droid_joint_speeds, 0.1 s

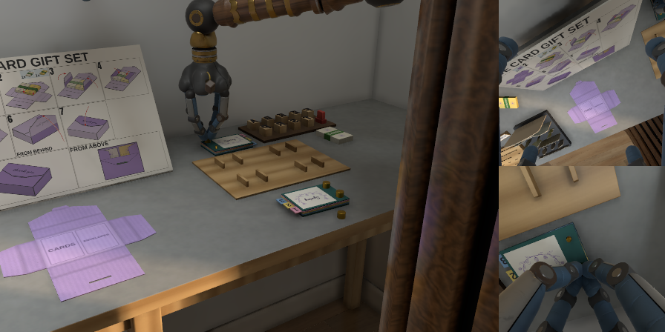R joints 17 77 -96 58 -98 78 -164, 840 -88 43, 0 0 -100, 90 44 0, 3, tips 0 -11 180, 11 0 181, 0 12 180, -11 0 181. L joints -41 102 82 84 -98 -98 64, 773 241 406, 4 -2 -100, 32 -95 3, 195, tips 0 110 179, 110 0 179, 0 -110 179, -110 0 179. Torso joints 366. Camera -255 396 470, 80 -44 -40, -48 -87 0

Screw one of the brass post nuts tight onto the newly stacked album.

[-0.01, -0.14, 0.23, -0.05, -0.22, 0.11, 1.72, 1.00, 0.000, 0.083, -0.045, -0.124, -0.001, -0.075, 0.002, -0.126, -0.076, 0.118, 0.000, -0.084, 0.01, 0.00, 0.00, -0.02, 0.00, 0.00, 0.01, 0.00, 0.000, 0.000, 0.000, 0.000, 0.000, 0.000, 0.000, 0.000, 0.000, 0.000, 0.000, 0.000, -0.001]
